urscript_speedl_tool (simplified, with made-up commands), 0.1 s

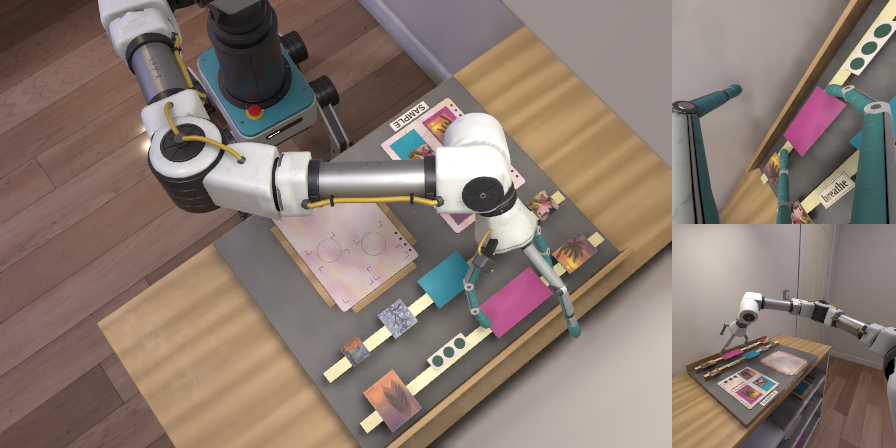R 299 901 166, 43 72 -55, -44 70 57, 140, tips 0 -77 199, 66 38 200, -66 38 199. Base. Camera 997, 0 95 31, 100 0 0

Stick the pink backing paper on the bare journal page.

speedl(in_tool([0.005, 0.012, 0.020, 0.00, 0.00, 0.00]), a=5)
rq_move(50)
set_thumb([0.000, 0.000, 0.000])
set_index([0.000, 0.000, 0.000])
set_middle([0.000, 0.000, 0.000])
set_base([0.000, 0.000, 0.00])
